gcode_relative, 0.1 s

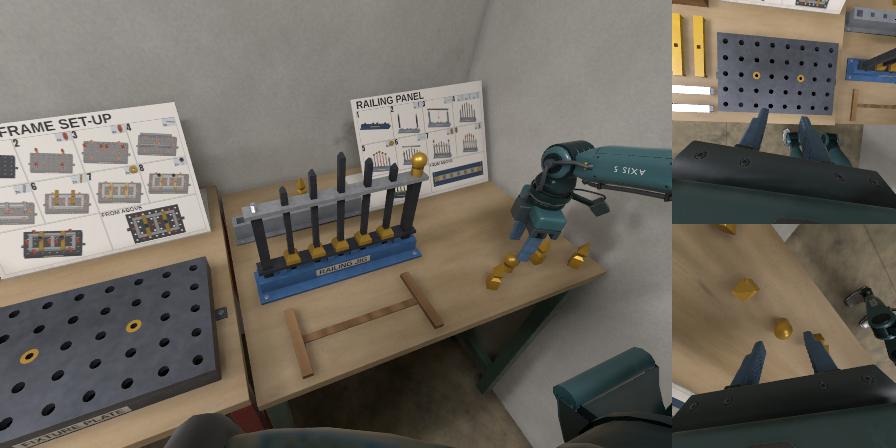R 408 -568 82, 0 0 -100, -86 51 0, 54. L 386 268 332, 34 -6 -94, -17 -99 0, 43. Base. Head -21 42. Camera 108 -30 568, 69 -26 -67, -35 -94 0

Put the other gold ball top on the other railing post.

T1 G91 G1 X0.2 Y0.7 Z-0.5
